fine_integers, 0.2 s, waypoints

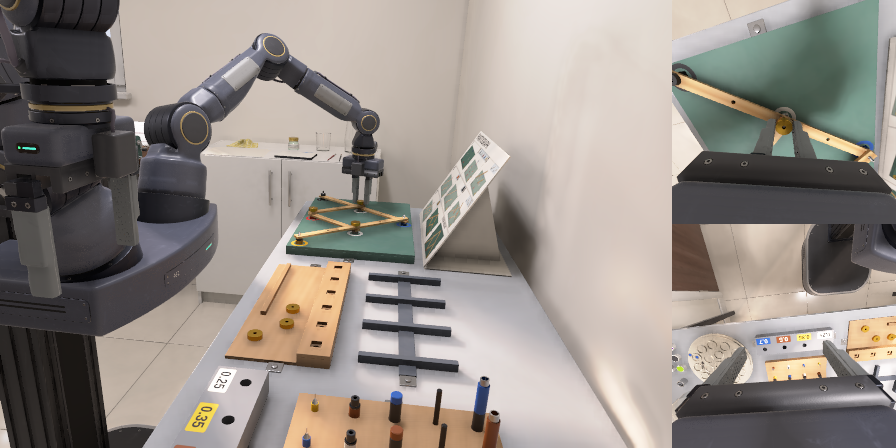R 269 -420 255, 0 0 -100, 0 100 0, 110. L 437 565 59, 0 0 -100, 95 -32 0, 24. Base. Camera 543 -799 430, -12 94 -31, 99 14 4
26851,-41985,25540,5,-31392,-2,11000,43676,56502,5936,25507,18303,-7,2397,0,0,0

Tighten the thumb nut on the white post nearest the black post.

26840,-41988,25546,5,-31401,-4,11000,43675,56533,5834,27870,14455,-31,3897,14,-19,-1
